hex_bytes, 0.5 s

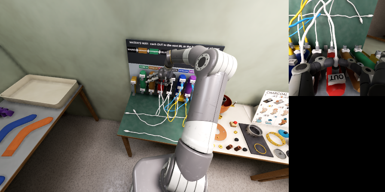R 141 663 735, -15 98 14, -97 -17 16, 9, tips 0 -19 157, 30 126 155, 0 13 161, -30 124 158. Base. Head -8 48. Camera 1712, 0 74 67, 100 0 0

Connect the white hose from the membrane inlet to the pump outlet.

8927EB8567FD5A0825D7F8007C58098007F280A8008867FA800800800800800800800800
